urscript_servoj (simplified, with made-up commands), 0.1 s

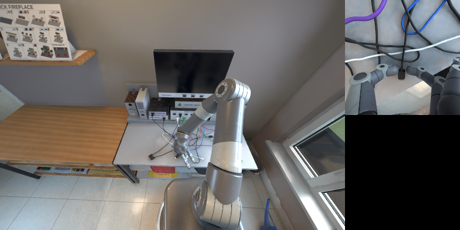R joints 20 53 31 129 -80 26 -155, 418 80 12, -6 4 -100, -74 -67 2, 17, tips 0 -22 157, 30 124 157, 0 19 160, -30 125 157. Torso joints 812. Base. Camera 20 154 921, 68 -3 -74, -4 -100 0
servoj([0.3485, 0.9262, 0.5432, 2.2435, -1.4047, 0.4611, -2.7041])
rq_move(226)
set_thumb([0.000, -0.022, 0.157])
set_index([0.030, 0.124, 0.157])
set_middle([0.000, 0.019, 0.160])
set_ring([-0.030, 0.125, 0.157])
set_torso([0.812])
set_base([0.000, 0.000, 0.0000])

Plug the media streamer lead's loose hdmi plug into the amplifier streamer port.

servoj([0.3330, 0.9346, 0.5266, 2.2413, -1.4269, 0.4470, -2.6728])
rq_move(225)
set_thumb([0.000, -0.021, 0.157])
set_index([0.030, 0.125, 0.157])
set_base([0.000, 0.000, -0.0001])
